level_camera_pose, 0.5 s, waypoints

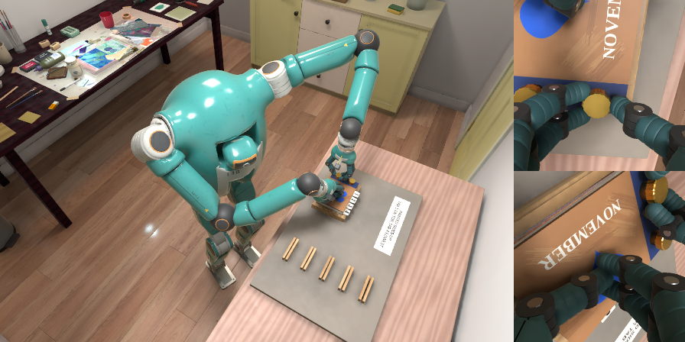R 290 1030 734, 54 76 36, 63 -65 42, 0, tips 0 3 143, 12 6 147, -12 6 147. L 312 1020 826, 1 100 0, -86 1 51, 14, tips 0 17 145, 12 -15 146, -12 -14 147. Base. Camera 1100, 0 77 64, 100 0 0
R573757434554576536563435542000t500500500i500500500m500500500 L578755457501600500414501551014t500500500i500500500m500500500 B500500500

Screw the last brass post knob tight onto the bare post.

R573758434554576536563435542000i500494497m500494498 L578755456501600500418501558000t500469483i500525488m500525487
